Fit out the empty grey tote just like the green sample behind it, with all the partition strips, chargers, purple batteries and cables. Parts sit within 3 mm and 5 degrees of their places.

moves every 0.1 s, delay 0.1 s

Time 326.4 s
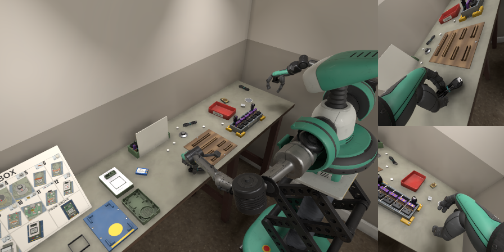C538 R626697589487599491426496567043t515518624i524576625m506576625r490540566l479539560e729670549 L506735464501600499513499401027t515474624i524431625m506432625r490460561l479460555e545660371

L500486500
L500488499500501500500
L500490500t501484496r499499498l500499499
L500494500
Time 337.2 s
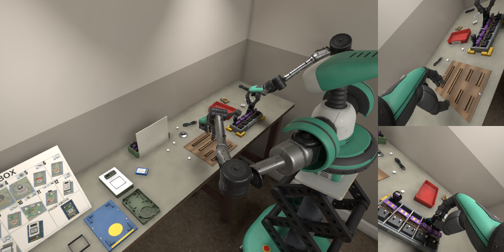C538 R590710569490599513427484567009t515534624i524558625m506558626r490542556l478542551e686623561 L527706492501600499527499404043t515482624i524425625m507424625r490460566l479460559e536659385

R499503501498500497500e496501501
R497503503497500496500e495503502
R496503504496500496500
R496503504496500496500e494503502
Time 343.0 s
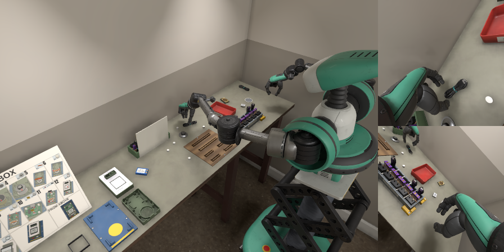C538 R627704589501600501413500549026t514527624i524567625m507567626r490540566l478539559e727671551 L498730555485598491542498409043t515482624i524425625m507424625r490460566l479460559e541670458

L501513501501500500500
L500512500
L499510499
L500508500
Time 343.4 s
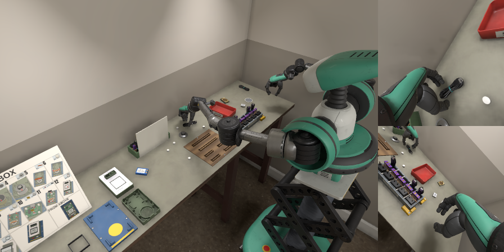C538 R627704589501600501413500549026t514527624i524567625m507567626r490540566l478539559e727671551 L498736555485598492542499409043t515482624i524425625m507424625r490460566l479460559e543672458

L500506500
L500503500
hold
Li500499500
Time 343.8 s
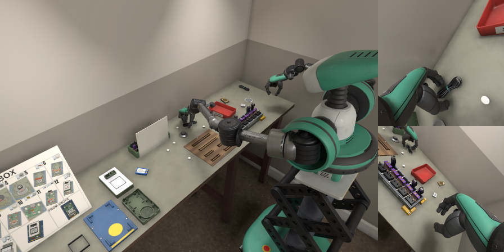C538 R627704589501600501413500549026t514527624i524567625m507567626r490540566l478539559e727671551 L498738555485598492542499409043t515482624i524425625m507424625r490460566l479460559e543674459

hold
Lt500497500i500502500m500503500
Lt500495500i500504500m500505500
Lm500505500
Lt500496500i500505500m500505500
Lt500496500i500504500m500505500
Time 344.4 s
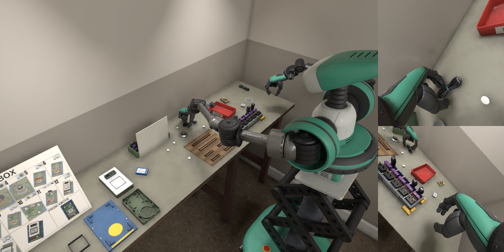C538 R627704589501600501413500549026t514527624i524567625m507567626r490540566l478539559e727671551 L498738555485599492542499409036t515478624i524427625m507428625r490460566l479460559e543674459

Lt500496500i500505500m500505500
Lt500496500i500505500m500505500
Lt500501500i500505500m500500499
Li500505500m500500499
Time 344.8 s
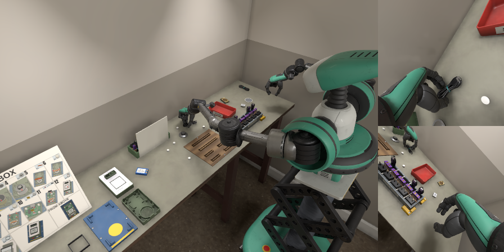C538 R627704589501600501413500549026t514527624i524567625m507567626r490540566l478539559e727671551 L498738555485599492542500409029t515476625i524431626m507432626r490460566l479460559e543674459

Lt500497499i500501499m500503499
Lt501489498i500503499m500506499r500500499
Lt501483496i499505498m499508498r500500497l500500497
Lt502480495i499508498m499509497l501500497
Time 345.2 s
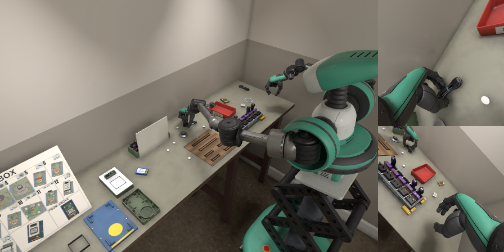C538 R627704589501600501413500549026t514527624i524567625m507567626r490540566l478539559e727671551 L498738555485599492542499409029t515476624i524432625m507433625r490460566l479460559e543674459

L500496499t501482495r500500497
L500490499m500510496r500500497l501499498
L500484500r500500497l500500498
L500483500r500500497l500500498
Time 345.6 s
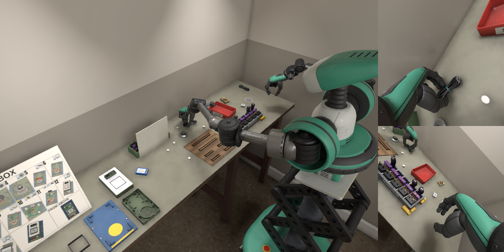C538 R627704589501600501413500549026t514527624i524567625m507567626r490540566l478539559e727672551 L498736555485598492541499409027t515474624i524432625m506433625r490460563l479460556e543673458

L501484500r500500497l500500498
L501486500
L500489500r500499497l500499498
L500492500
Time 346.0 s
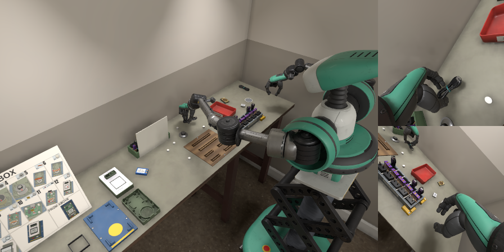C538 R627704589501600501413500549026t514527624i524567625m507567626r490540566l478539559e727671551 L498730555484598492542499409027t515475624i524432625m507433625r490460559l479460553e541670457

hold
Lr499499499l500499499
hold
hold
R492491501498503500500i500501500 L505489502501499499500r500499499
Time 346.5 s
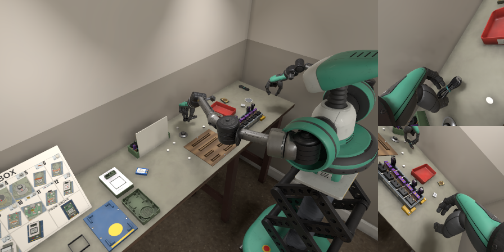C538 R627704589501600501413500549026t514527624i524567625m507567626r490540566l478539559e727671551 L498728555485598492542499409027t515475624i524432625m507433625r490459557l478458551e541669457

R486482503495507500500 L511480504503498499500e495489495
R483478506492512500500e481410511 L517479506506497498500
R478480506490515500500e472427508 L523484507508496496500
R473482505489516500500e466450508 L525486508510494495500
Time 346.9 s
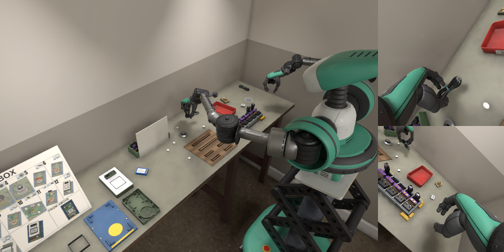C538 R622698590500600494418504557026t514527624i524568625m507567626r490540566l478539559e723647554 L503722557486599496544503410027t515475624i524432625m507433625r490458556l478458551e539666455

R468478508485521503500 L533483511515491494500
R462473509480528505500 L544480514522487492500
R459469509478533508500 L551478515528484492500
R459469508478534511500 L554478515531482493500
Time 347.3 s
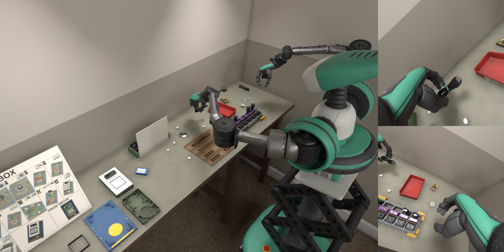C538 R607689592492596472439517578026t514527624i524568625m507567626r490540566l478539559e706628558 L518714563494598518557518420027t515475624i524432625m507433625r490458556l478458551e536667449

R460471507481531512500 L555479516533482495500
R461473507484528513500 L554479517533482497500
R464480504488522511500 L551481517530484498500e521529521
R467488500493515508500 L547483516525487500500e524522527
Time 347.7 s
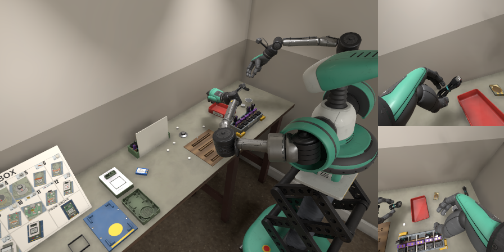C538 R588676594459580457474535590026t514527624i524568625m507567626r490540566l478539559e693621558 L540704571491580559576544452027t515475624i524432625m507433625r490458556l478458551e539679448

R474498495497508505500 L541485513520489501500e525517527
R484508493 L534488511515492502500e524513525
R492508494 L527491509510494502500e519507520
L520494507506496501500
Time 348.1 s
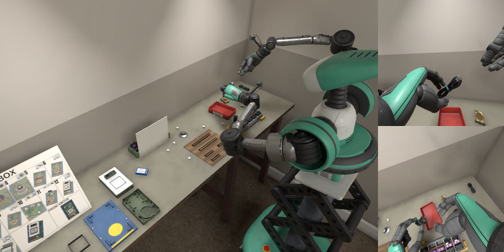C538 R575675592447573458484540590026t514527624i524568625m507567626r490540566l478539559e684618558 L559696578478557579581556483027t515475624i524432625m507433625r490458556l478458551e550687461

L512495505
L505498502501499500500
L501499500501500500500
hold
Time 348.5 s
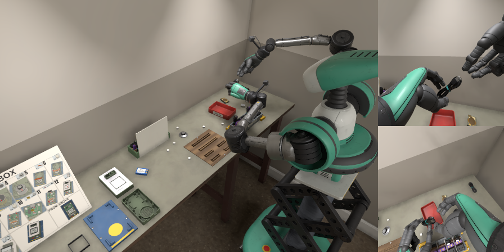C538 R575675592447573458484540590026t514527624i524568625m507567626r490540566l478539559e684618558 L563694579476554581582556487027t515475624i524432625m507433625r490458556l478458551e553688463

hold
R499502499
R496505497e498504503
R493509495e497508505
